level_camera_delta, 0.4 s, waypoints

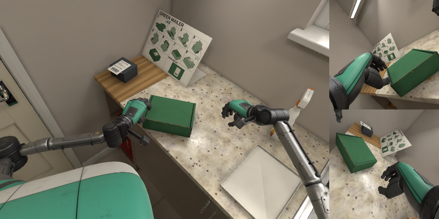R 290 625 497, -7 99 16, -34 -17 92, 26, tips 15 26 124, 21 66 125, 4 67 126, -13 67 122, -27 70 109. L -42 643 529, 25 81 53, -32 59 -74, 29, tips 15 -25 124, 21 -68 125, 4 -69 125, -12 -70 121, -28 -71 109. Base. Camera 1708, 4 76 65, 100 -5 0

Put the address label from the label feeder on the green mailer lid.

R496501504500500500501t501500500i500499500m500500499r500501500l500500500 L496502504499500500499t500500500i500500500m500500500r500499500l500500500 B541578430
